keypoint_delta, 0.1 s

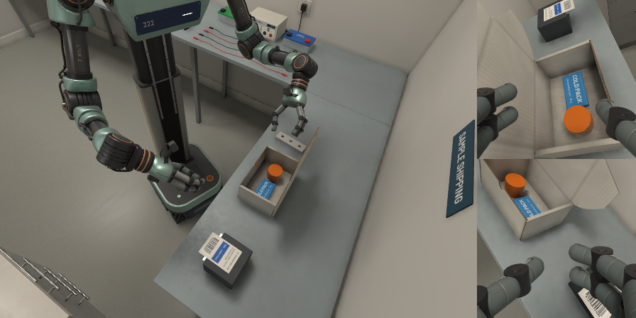R -76 648 387, 80 60 4, 35 -41 -84, 22, tips 0 -20 145, 12 19 147, -12 19 147. L 215 648 611, -26 59 -77, -71 42 57, 70, tips 0 44 146, 12 -43 147, -12 -43 147. Base. Camera 882, 6 81 59, 100 -7 0

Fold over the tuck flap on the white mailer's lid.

R499500499502499496499503504t500500501i500499500m500500500 L499500499497501502503498497t500500500i500500500m500500500 B516461568
